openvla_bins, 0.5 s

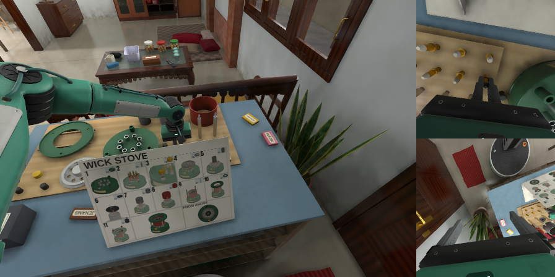R 426 -96 271, 0 68 73, -100 0 0, 110. L -123 39 804, 0 68 74, -98 14 -12, 11. Base. Head 0 47. Camera 677, 0 -68 -73

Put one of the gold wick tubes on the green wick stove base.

128 128 128 128 128 128 255 127 116 115 128 128 128 0 128 128 128 128 128
